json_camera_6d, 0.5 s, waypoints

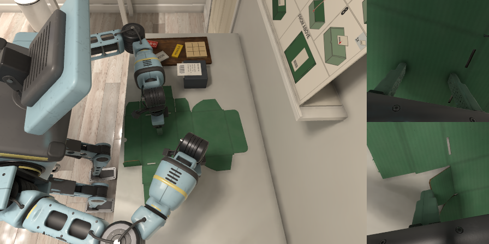R 27 177 851, -2 49 87, -9 -87 49, 0. L -107 9 1002, -1 48 88, -14 -87 47, 76. Base. Camera 898, 3 -48 -87
{"right": {"position": [0.027, 0.177, 0.851], "rotation": [-0.995, 0.070, -0.065, -0.093, -0.867, 0.489], "gripper": 0.000}, "left": {"position": [-0.107, 0.009, 1.002], "rotation": [-0.990, 0.118, -0.081, -0.143, -0.869, 0.475], "gripper": 0.076}, "base": [0.000, 0.000, 0.000]}

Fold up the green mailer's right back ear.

{"right": {"position": [0.016, 0.106, 0.898], "rotation": [-0.994, 0.075, -0.073, -0.101, -0.875, 0.474], "gripper": 0.000}, "left": {"position": [-0.110, 0.018, 1.015], "rotation": [-0.990, 0.106, -0.088, -0.135, -0.868, 0.477], "gripper": 0.076}, "base": [0.000, 0.001, 0.000]}
